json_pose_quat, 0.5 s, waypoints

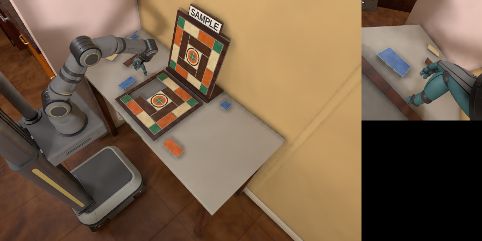R 499 41 63, 0 -10 -100, -6 99 -10, 58, tips 13 4 105, 18 75 105, 3 75 105. Base. Camera 25 -777 960, 38 40 -83, 73 -68 1
{"arm": {"position": [0.499, 0.041, 0.063], "rotation": [0.002, 0.029, -0.998, 0.049], "gripper": 0.058, "thumb": [0.013, 0.004, 0.105], "index": [0.018, 0.075, 0.105], "middle": [0.003, 0.075, 0.105]}, "base": [0.000, 0.000, 0.000]}

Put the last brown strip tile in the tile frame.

{"arm": {"position": [0.551, 0.183, 0.047], "rotation": [0.001, 0.059, -0.998, 0.001], "thumb": [0.013, 0.003, 0.105], "middle": [0.003, 0.074, 0.105]}}
